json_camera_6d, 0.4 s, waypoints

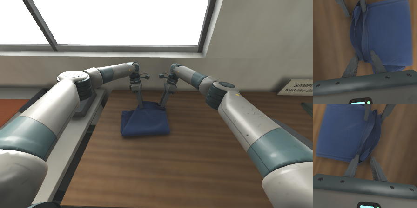R 41 0 837, -34 82 45, -13 -52 85, 40. L -105 5 831, 16 86 48, -1 48 -87, 40. Base. Head 2 46. Camera 1440, 0 -69 -72
{"right": {"position": [0.041, 0.000, 0.837], "rotation": [-0.933, -0.227, -0.281, -0.129, -0.518, 0.846], "gripper": 0.040}, "left": {"position": [-0.105, 0.005, 0.831], "rotation": [0.987, -0.133, -0.085, -0.010, 0.484, -0.875], "gripper": 0.040}, "base": [0.000, 0.000, 0.000], "head": [0.035, 0.803]}

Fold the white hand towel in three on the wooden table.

{"right": {"position": [0.040, -0.019, 0.832], "rotation": [-0.933, -0.217, -0.288, -0.125, -0.555, 0.823], "gripper": 0.040}, "left": {"position": [-0.105, -0.014, 0.828], "rotation": [0.987, -0.137, -0.084, -0.002, 0.514, -0.858], "gripper": 0.040}, "base": [0.000, 0.000, 0.000], "head": [0.038, 0.804]}
